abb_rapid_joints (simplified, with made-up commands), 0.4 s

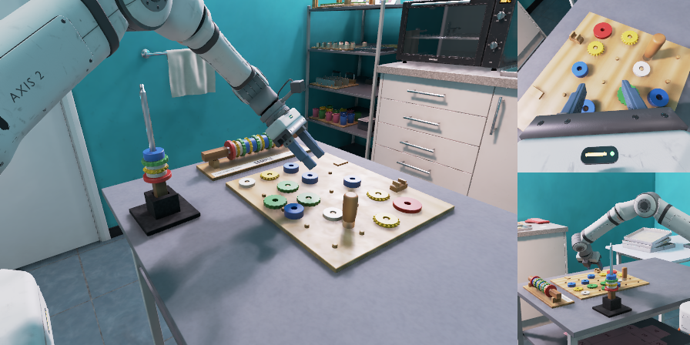R joints -28 55 69 -51 65 -66, 736 185 94, 36 -60 -71, -86 -51 0, 61. Torso joints 443. Base. Camera 227 -328 389, 51 75 -42, 81 -58 -4
MoveAbsJ [-28.2,55.1,69.2,-50.9,64.8,-65.7], v10, fine, tool0;
g_MoveTo 60.9;
Set_torso [443.2];
Set_base [0.0,0.0,0.0];

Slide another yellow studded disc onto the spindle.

MoveAbsJ [-20.2,59.0,64.7,-53.8,58.0,-72.0], v300, fine, tool0;
Set_base [0.2,0.0,0.0];
